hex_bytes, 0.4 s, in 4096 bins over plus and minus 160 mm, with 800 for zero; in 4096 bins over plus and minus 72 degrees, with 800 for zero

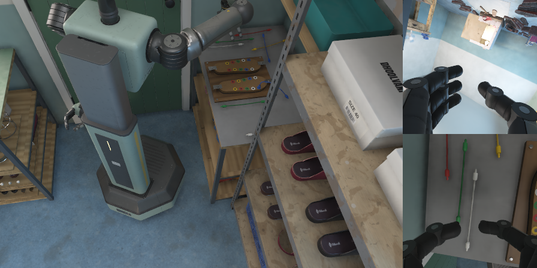R 206 1155 1455, 22 96 16, 35 8 -93, 21, tips 0 -20 129, 23 102 129, 0 19 131, -23 98 133. L -629 1437 949, -25 6 -97, 93 30 -22, 22, tips 0 21 145, 23 -19 147, 0 -19 147, -23 -19 147. Base. Camera 2089, 4 84 54, 100 -4 0

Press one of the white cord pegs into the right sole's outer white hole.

42E7549FD77D5668D5D29800800800800800800800800800800800800800800800800800800D3C800800800800800800800800800800800800800800800
